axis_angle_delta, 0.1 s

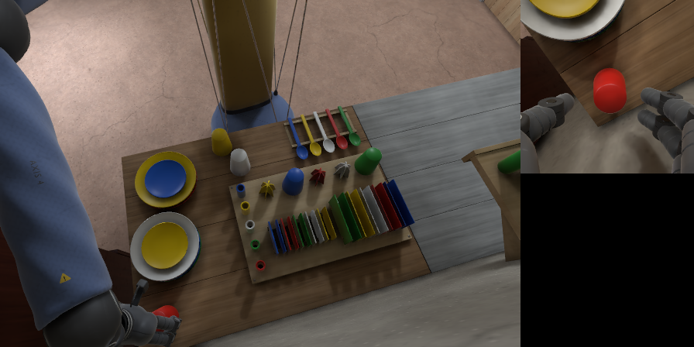R 942 -577 131, 0 0 -100, 63 78 0, 82, tips 0 -53 176, 15 51 178, -15 51 178. Base. Camera 983 -315 927, -37 14 -92, 33 94 1

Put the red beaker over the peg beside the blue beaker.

position: 0.6 0.1 -0.8; rotation: -0.70 0.60 0.38 0.1; gripper: 8.3; thumb: 0.0 0.0 0.0; index: 0.0 0.0 0.0; middle: 0.0 0.0 0.0
base: 0.0 0.0 0.0
